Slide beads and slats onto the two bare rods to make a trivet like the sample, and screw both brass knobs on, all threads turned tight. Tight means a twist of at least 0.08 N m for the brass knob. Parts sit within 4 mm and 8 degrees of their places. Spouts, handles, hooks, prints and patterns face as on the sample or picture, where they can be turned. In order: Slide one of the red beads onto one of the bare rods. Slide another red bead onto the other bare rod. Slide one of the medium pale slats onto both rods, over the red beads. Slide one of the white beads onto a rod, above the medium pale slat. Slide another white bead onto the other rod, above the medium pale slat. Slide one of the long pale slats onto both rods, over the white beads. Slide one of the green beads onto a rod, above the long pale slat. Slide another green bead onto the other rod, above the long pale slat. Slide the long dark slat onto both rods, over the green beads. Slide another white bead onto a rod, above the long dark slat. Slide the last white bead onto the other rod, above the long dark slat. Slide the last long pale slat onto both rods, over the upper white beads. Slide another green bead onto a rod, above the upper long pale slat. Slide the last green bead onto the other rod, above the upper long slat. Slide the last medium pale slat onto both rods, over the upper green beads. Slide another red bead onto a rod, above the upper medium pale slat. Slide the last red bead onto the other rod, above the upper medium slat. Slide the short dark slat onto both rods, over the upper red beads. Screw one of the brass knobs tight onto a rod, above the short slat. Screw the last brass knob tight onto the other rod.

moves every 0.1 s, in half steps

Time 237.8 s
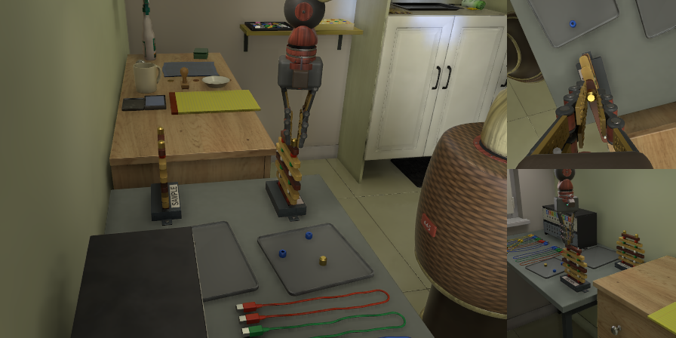C528 R529600486499600500401499514013e604457476

R503496500500614500500
R503496500500612500500
R503496500499612498500
R502496499499614498500
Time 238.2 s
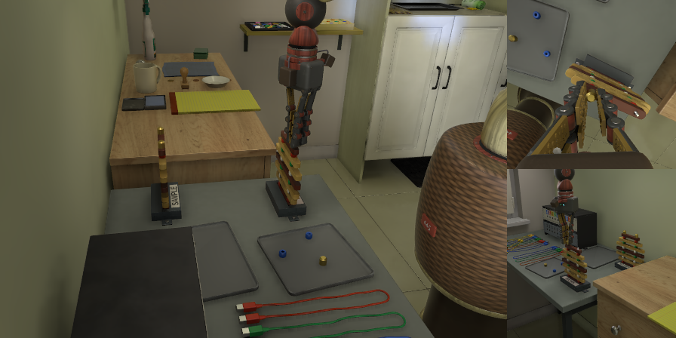C528 R529600486499600500444500583013e604457476

R502496499499614498500
R502496499500614500500
R503496500500614500500
R503496500500614500500
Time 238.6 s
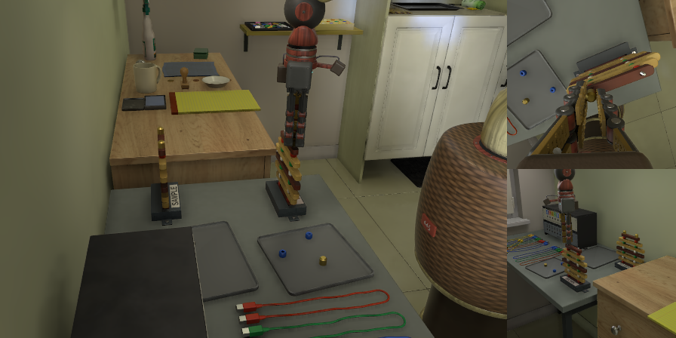C528 R529600486499600500524500597013e603457476

R503496500500614500500
R503496500500614500500
R503496500500614500500
R503496500500614500500
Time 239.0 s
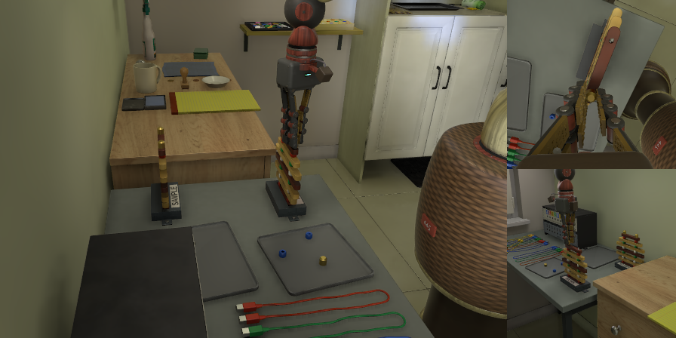C528 R529600486499600500588500547013e604457476

R502496499500614500500
R502496499500614500500
R503496497500614500500
R504496499500614500500
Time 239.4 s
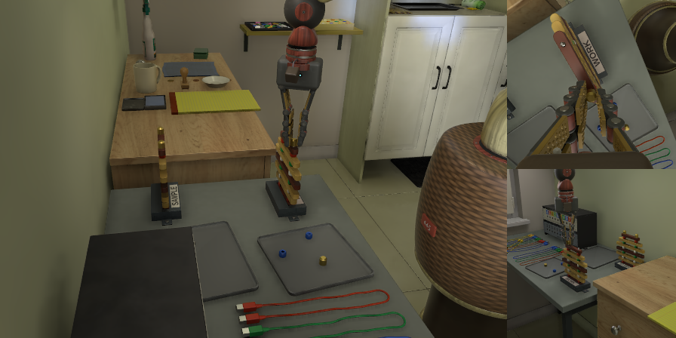C528 R529600486500600500594501466013e603457476

R503496500500612500500
R503496500500612500500
R502496499500610500500
R502496499500596500500
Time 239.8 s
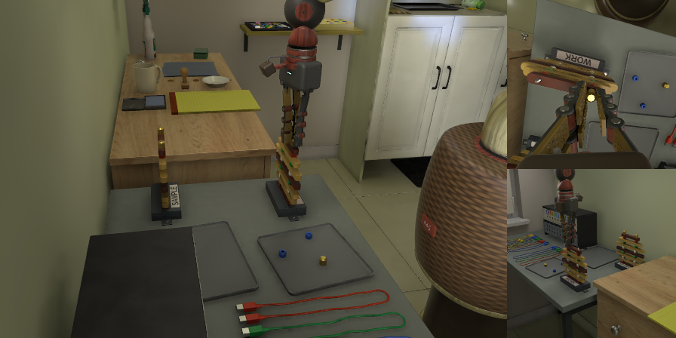C528 R529600486500600500540500408013e603457476

R503496500500574500510
R503496500500542500509
R503496500500516500500
hold
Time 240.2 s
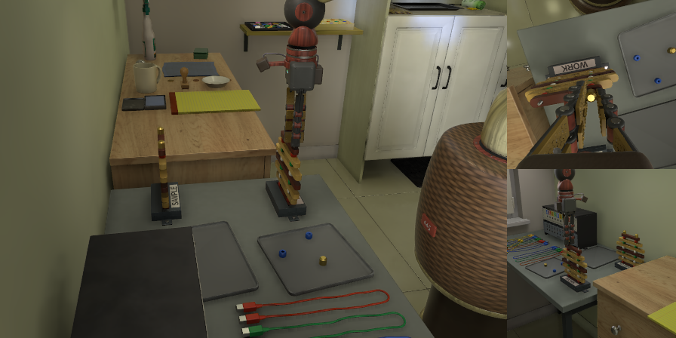C528 R529600486500600500505500400014e603457476

hold
hold
R502498499500494500500
R502498499500472500500
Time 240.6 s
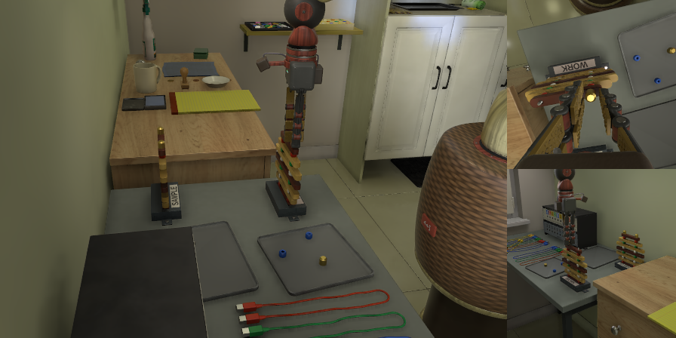C528 R529600486500600500507500400022e603457476

R503496500500444500500
R503496500499416498500
R501496502499396498500
R501498502498388501500
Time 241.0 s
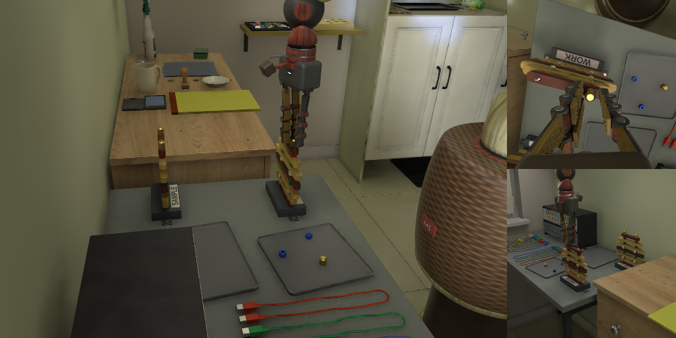C528 R529600486500600500559500419022e603457476

R503498500498388501500
R504498499500388500500
R503496500500386500500
R501496502500386500500
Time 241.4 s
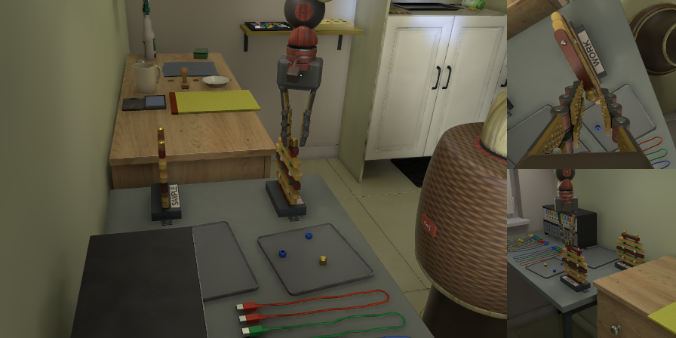C528 R529600486500600500599500489022e603457476

R501496502500386500500
R503498500499386498500
R503498500499386498500
R502498499498386501500
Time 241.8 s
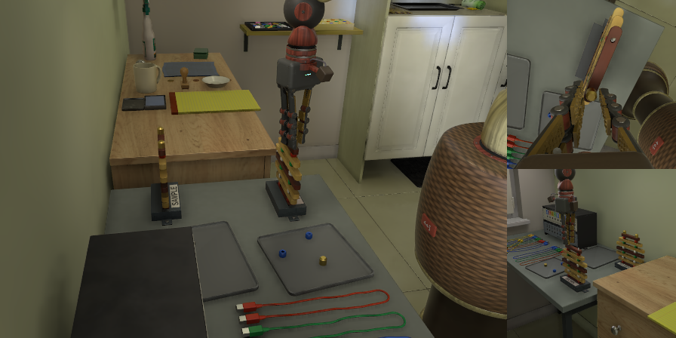C528 R529600486500600500575500567022e603457476

R502496499498386501500
R503496500500386500500
R501496502500388500500
R501498502500388500500
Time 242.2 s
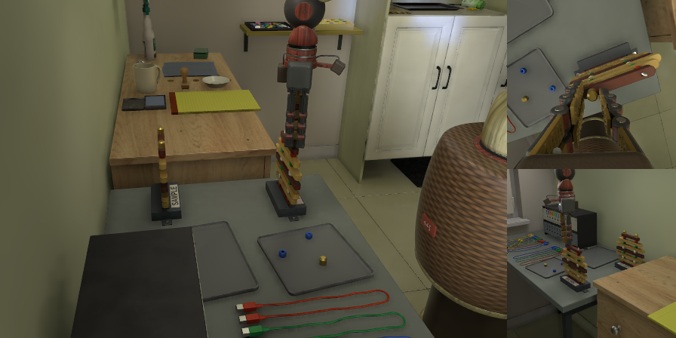C528 R529600486500600500511500599022e603457476

R503498500500386500500
R503498500500386500500
R503496500500386500500
R503496500500386500500
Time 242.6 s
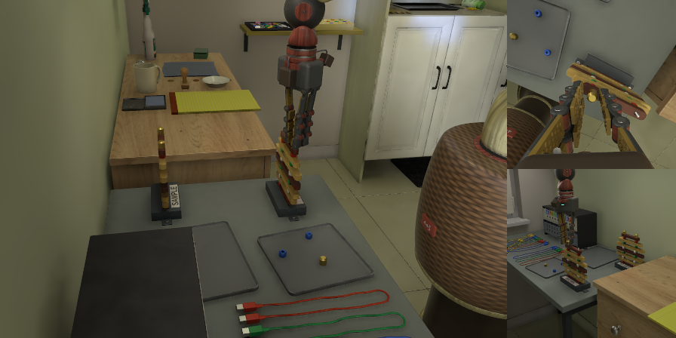C528 R529600486500600500427500568022e603457476

R502496499500386500500
R502498499500386500500
R501498502500386500500
R501498502499388498500
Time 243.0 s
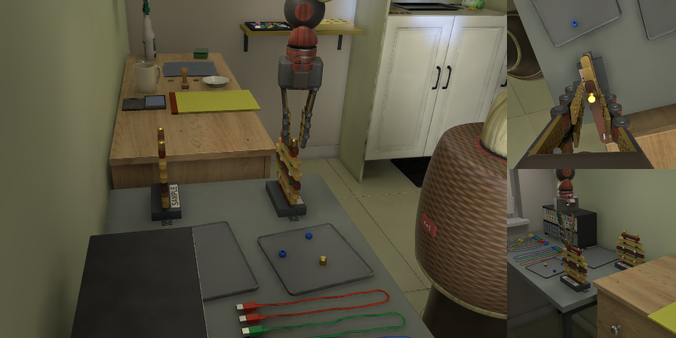C528 R529600486500600500400500491022e603457476

R503496500497388500500
R503496500498386501500
R503498500500388500500
R503498500500404500500
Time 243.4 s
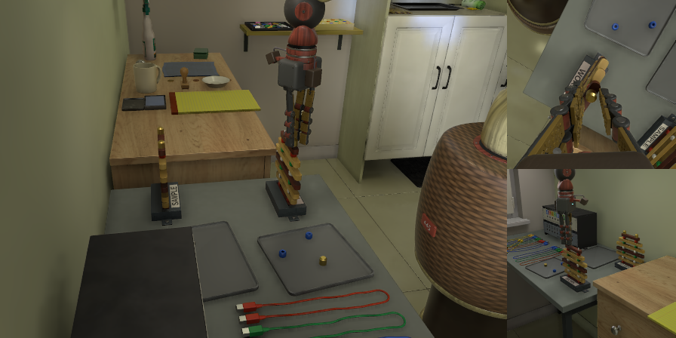C528 R529600486500600500439500421022e603457476

R502496499500426500500
R503496500500458500500
hold
hold
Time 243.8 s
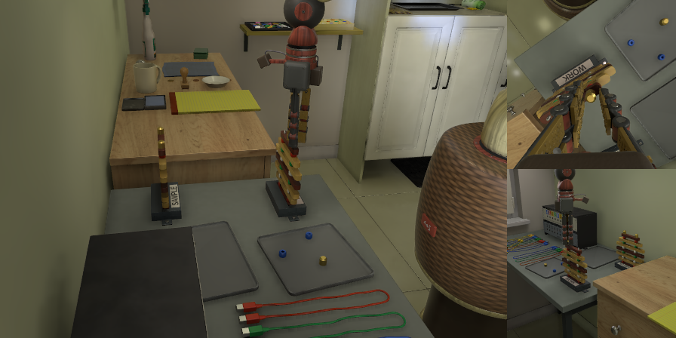C528 R529600486500600500471500404022e603457476

R501498502498502501478
hold
R502496499500500500500
R502496499
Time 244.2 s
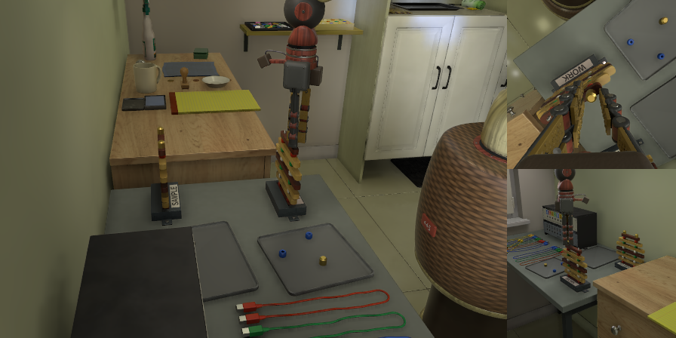C528 R529600486500600500470500405021e603457477

hold
hold
hold
hold
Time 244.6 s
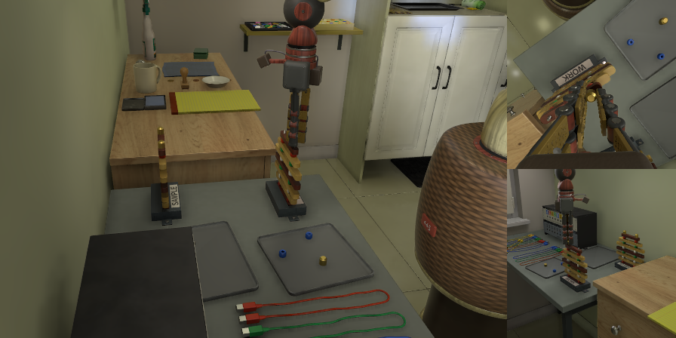C528 R529600486500600500470500405014e603457477

hold
hold
R503498500500528500500
R503498500500558500500
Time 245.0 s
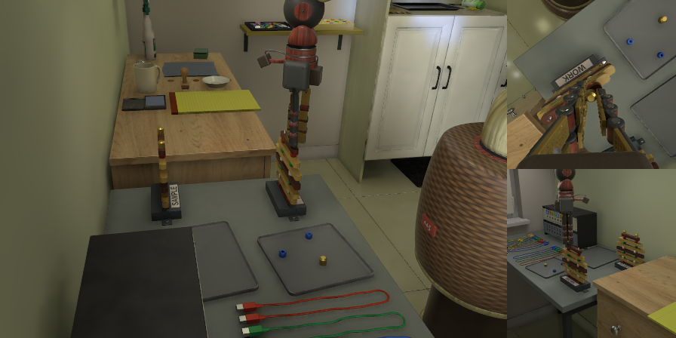C528 R529600486500600500463500407014e603457477

R503498500500586500500
R503498500502604499500
R503498500502612499500
R503498500502612499500
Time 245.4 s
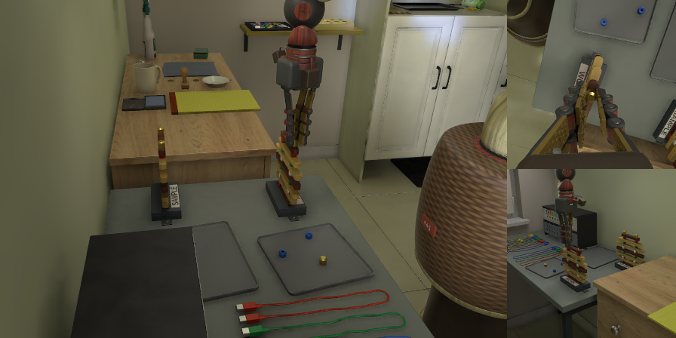C528 R529600486500600499411499454014e603457477

R503498500502614499500
R503498500502614499500
R504498499502614499500
R504498499502614499500
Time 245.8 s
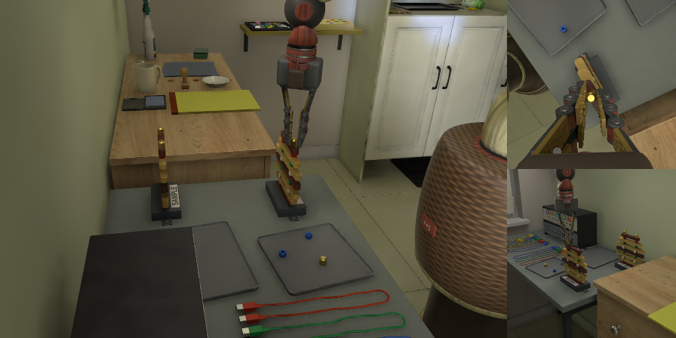C528 R529600486499600500406499535014e604457476

R502498499500614500500
R502498499499614498500
R502498499499614498500
R503498500500614500500
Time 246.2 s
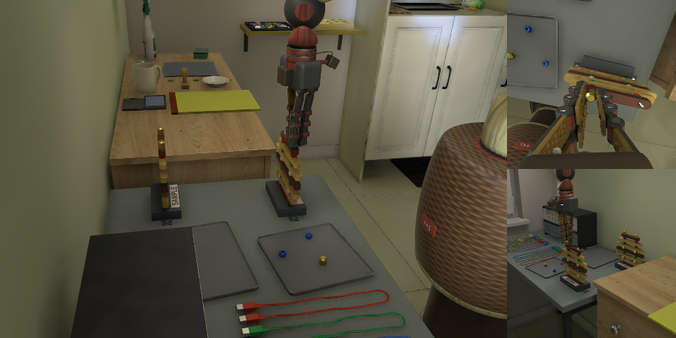C528 R529600486500600500463499593014e603457476

R503498500500612500500
R503498500500612500500
R502498499500614500500
R502498499500614500500
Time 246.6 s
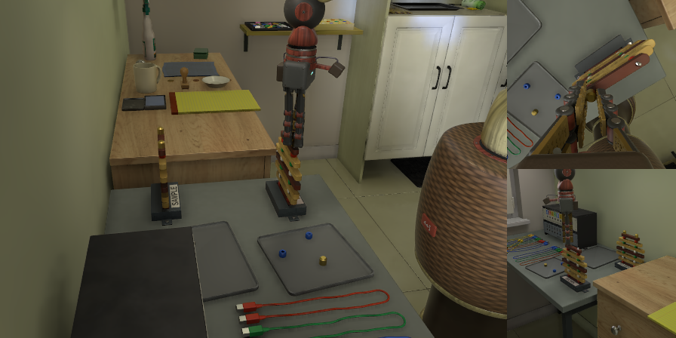C528 R529600486500600501543500590014e603457476

R503498500500614500500
R503498500498614501500
R503498500498614501500
R502498499500614500500
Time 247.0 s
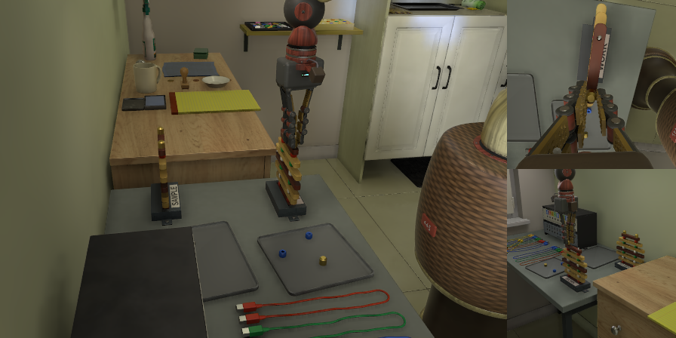C528 R529600486500600500592500538014e603457477

R502498499500614500500
R502498499500614500500
R503498500500614500500
R503498500500614500500
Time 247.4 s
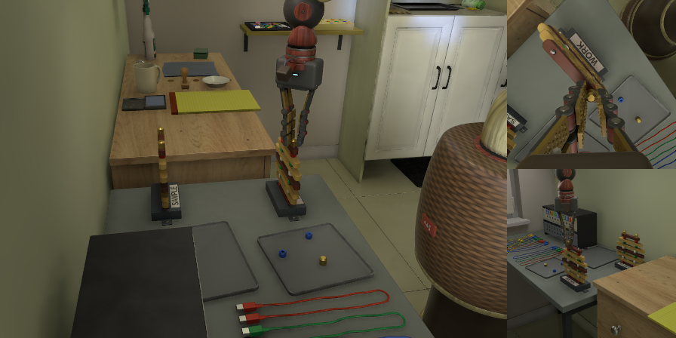C528 R529600486500600500590500457014e603457477

R504498499500614500500
R503498497502610499500
R502498499502594499500
R500498500500574500510
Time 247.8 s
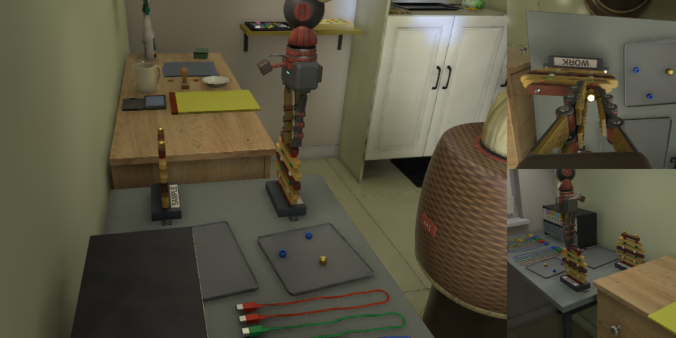C528 R529600486500600500524500403014e603457476

R503498500501542502509
hold
R503498500500502500500
hold
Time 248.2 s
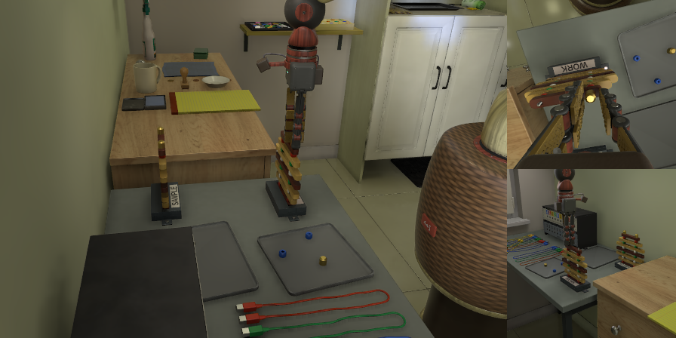C528 R530600486500600500505500400022e603457476

hold
R502496499500494500500
R503496500500472500500
R503496500500444500500
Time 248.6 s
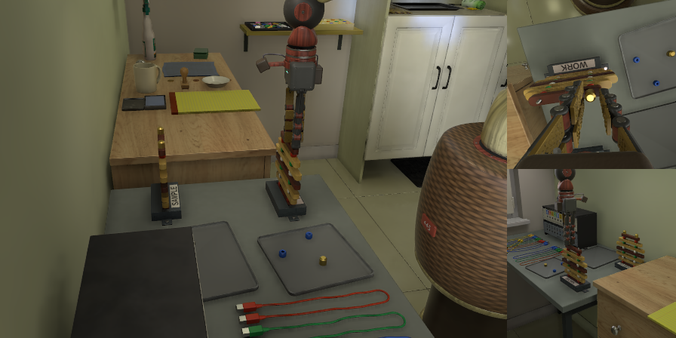C528 R529600486500600500514500401023e603457477

R503496500500416500500
R502498499500398500500
R501498502498388501500
R501498502498386501500
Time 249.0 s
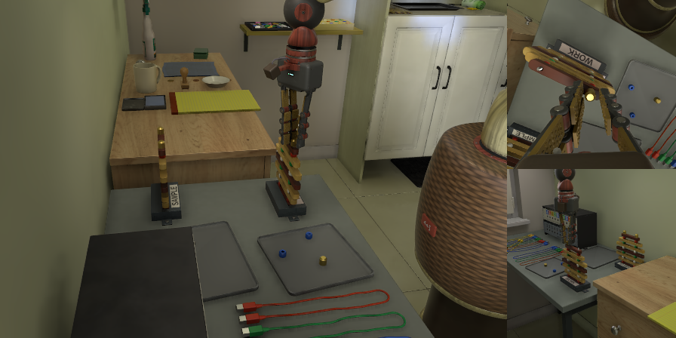C528 R529600486500600500567500426023e603457476

R503496500500386500500
R503496500500386500500
R502496499500386500500
R501498502500388500500
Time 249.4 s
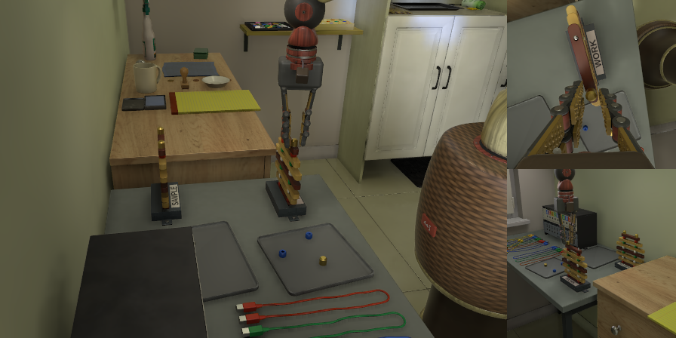C528 R529600486500600500600500500023e603457476

R503498500499388498500
R503496500499386498500
R501496502498386501500
R503498500498386501500
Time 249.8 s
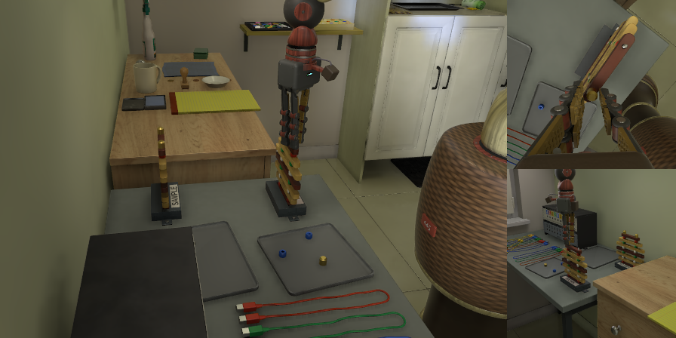C528 R529600486500600500559500581023e603457477

R503498500500386500500
R502496499500386500500
R500496500500386500500
R503498500500386500500
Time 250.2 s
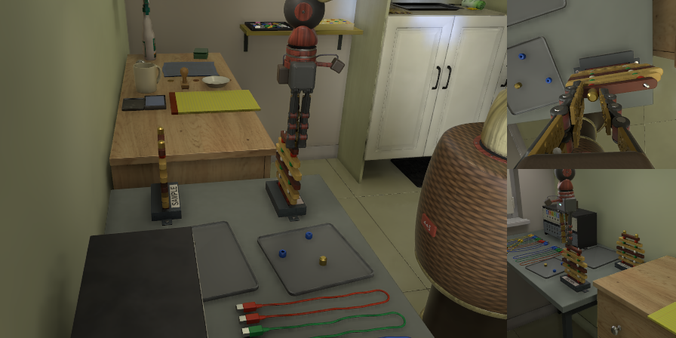C528 R529600486500600500480500598023e603457476

R503498500500388500500
R503498500500388500500
R501496502500386500500
R503496500500386500500
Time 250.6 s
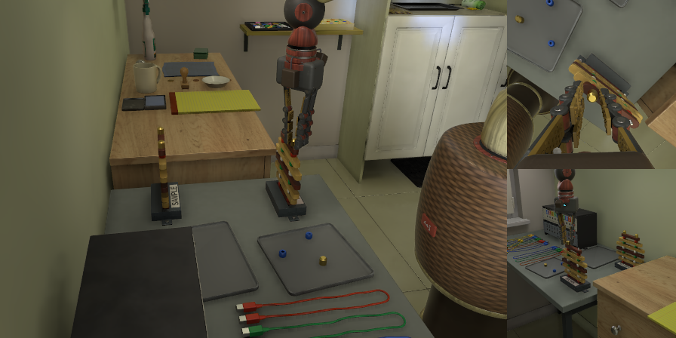C528 R529600486500600500420500560023e603457476

R502496499500386500500
R502498499500386500500
R501498502497386500500
R501498502497386500500
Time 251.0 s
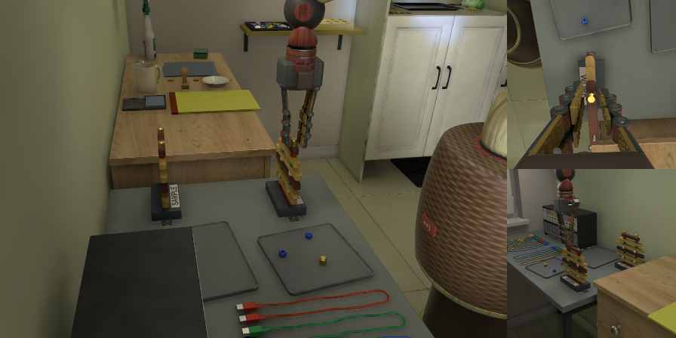C528 R529600486500600500404500470023e603457476

R501496502500388500500
R503496500500390500500
R504496499500404500500
R503498500498426501500
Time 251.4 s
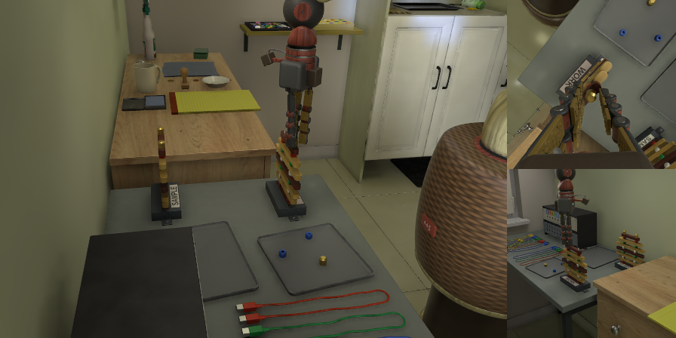C528 R529600486500600500453500412023e603457476

R503498500498458501500
hold
hold
R502496499500500500477
hold
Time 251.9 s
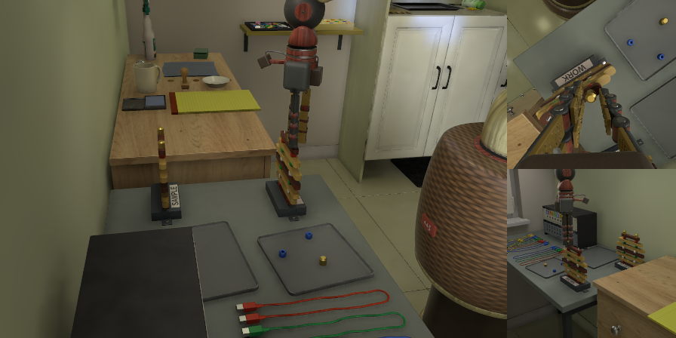C528 R529600486500600500470500405023e603457477

hold
hold
hold
hold
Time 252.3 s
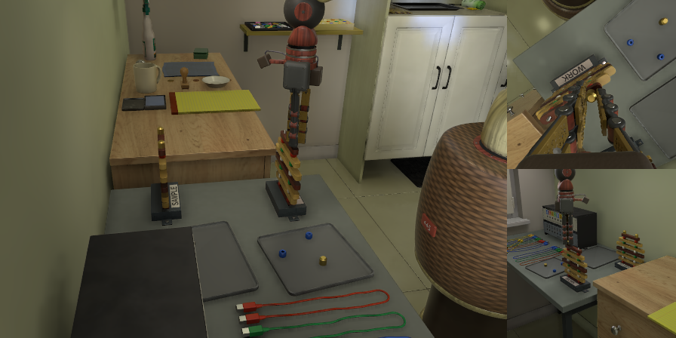C528 R529600486500600500470500405015e603457477

hold
hold
hold
hold
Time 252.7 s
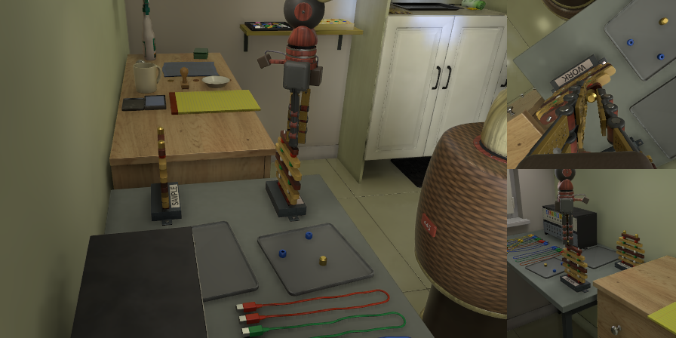C528 R529600486500600500470500405014e603457477

R503498500500528500500
R503498500500560500500
R503498500500586500500
R503496500502602499500
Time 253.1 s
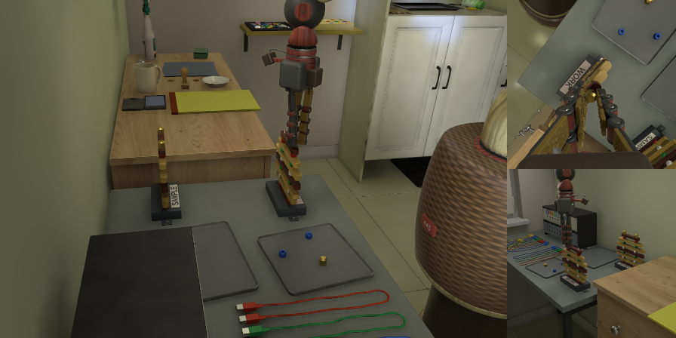C528 R529600486500600499437499422014e603457477

R502496499502606499500
R502496499502598499500
R503496500500578500500
R503496500500556500500
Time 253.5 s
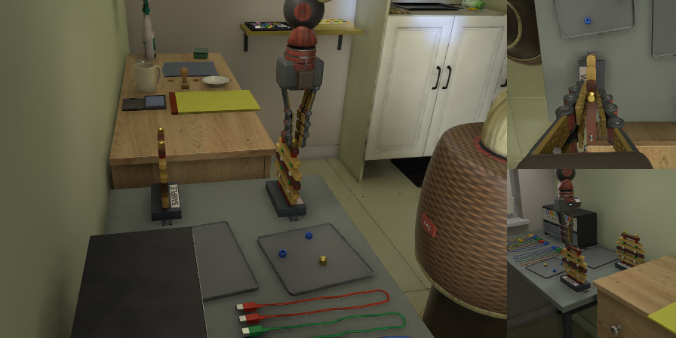C528 R529600486500600500402500481014e603457477

R503496500500532500500
R502496499500516500500
R502496499500512500500
R503496500500510500500
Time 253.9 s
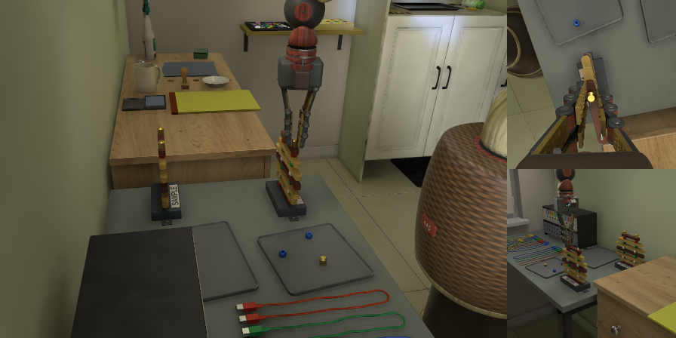C528 R529600486500600500400500498014e603457477

R503498500500510500500
R503498500500510500500
R502498499500510500500
R502498499500510500500
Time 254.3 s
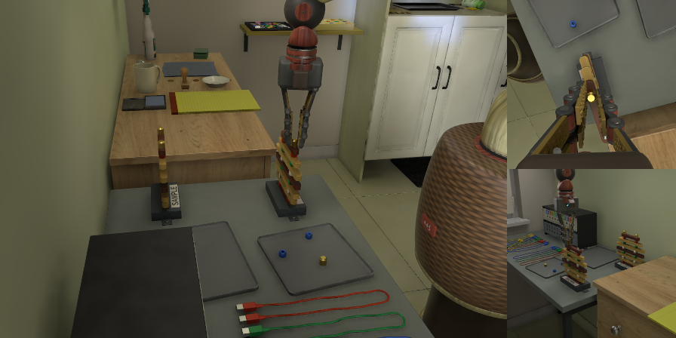C528 R529600486500600500400500505013e603457477

R503498500500510500500
R503498500500510500500
R503498500500510500500
R503498500500510500500
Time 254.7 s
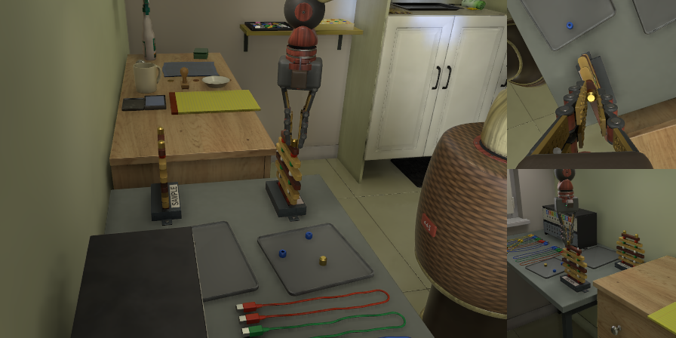C528 R529600486500600500401500512013e603457477

R503498500500500500500
hold
hold
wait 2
R502496499500502500500
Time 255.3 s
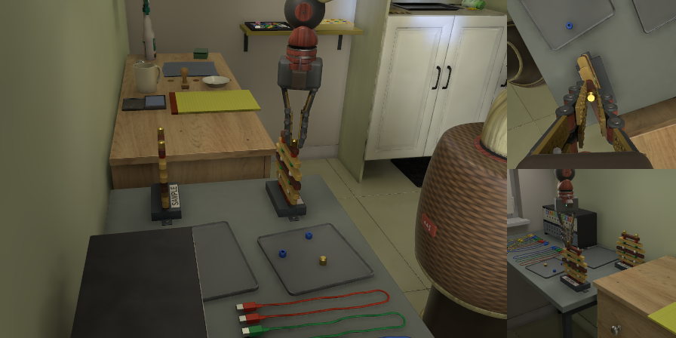C528 R529600486500600500401500512013e603457477

R502496499500510500500
R502498499500520500500
R503498500500520500500
R503496500500516500500
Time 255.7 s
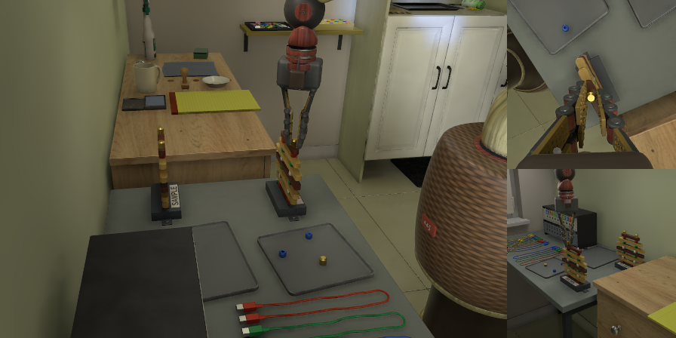C528 R529600486500600500403500522013e603457476

R503496500500510500500
hold
hold
R503498500500502500513
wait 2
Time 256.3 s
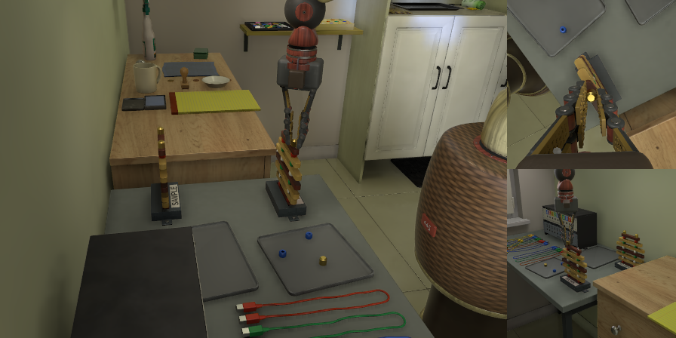C528 R529600486499600500404499527013e603457477

hold
hold
R500496500
hold
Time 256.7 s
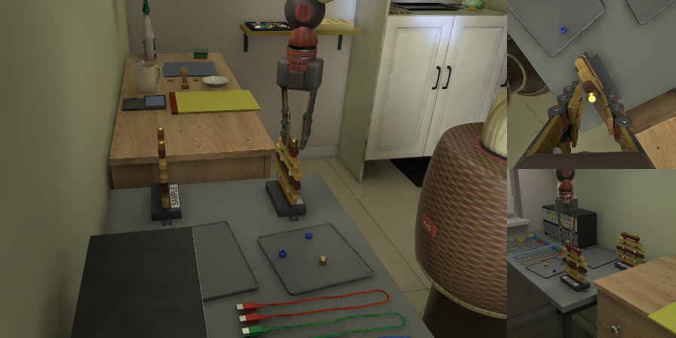C528 R530601486500600500404500527027e603457477

hold
hold
hold
R503486500
R503472497
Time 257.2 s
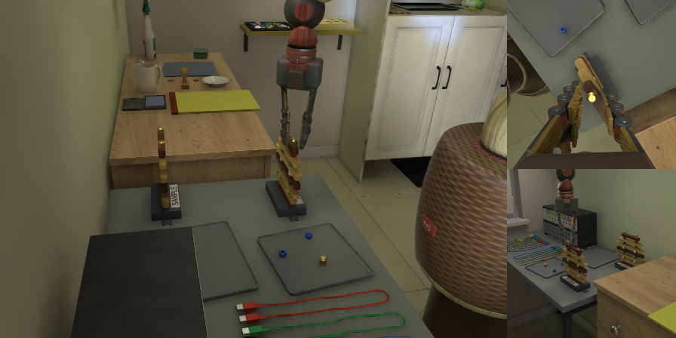C528 R529600486500600500404500527027e604457476

R507452487500498500500
R510442468500496500500
R518454439500490500500
R525480413500486500500
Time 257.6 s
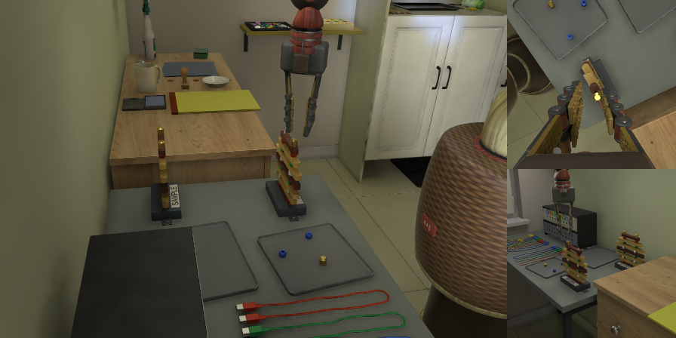C528 R531590479499600500403499524026e611453473

R529502402500484500500
R527514400499482498500
R527528403499482498500
R525538407497484500500
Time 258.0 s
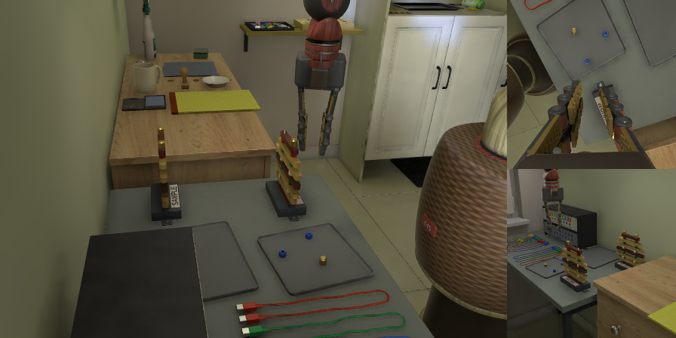C528 R537593458500600501401500511027e613453466

R526550415497484500500
R525562423497482500500
R521576434497482500500
R515586446498482501500
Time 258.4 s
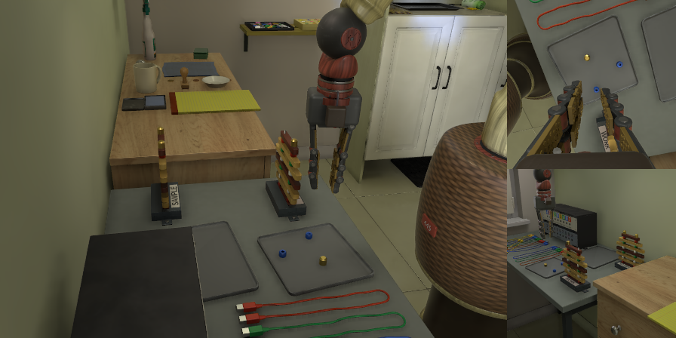C528 R541606441500600501400500499026e607457459

R512594461498482501500
R511596473497484500500
R509590485497488500500
R506582495498492501500
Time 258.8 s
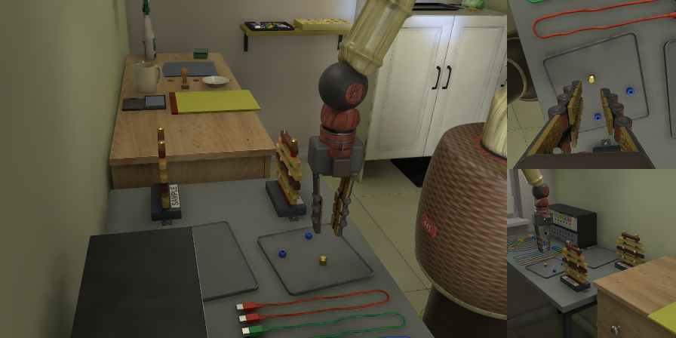C528 R543626434501600501401501488027e595468451

R503558500
R501534502
R501512502
hold
